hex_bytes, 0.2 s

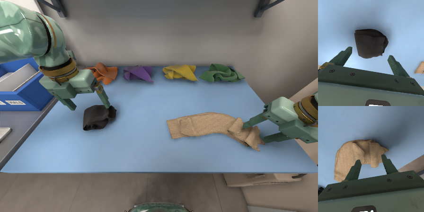R 319 316 156, -16 98 14, 77 21 -61, 60. L -237 276 235, 1 100 0, 100 -1 8, 105. Base. Head 0 50. Camera 1166, 0 77 64, 100 0 0

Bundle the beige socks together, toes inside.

7DF89E84D7527FE7FF7448008008008008008000AE800800800800800
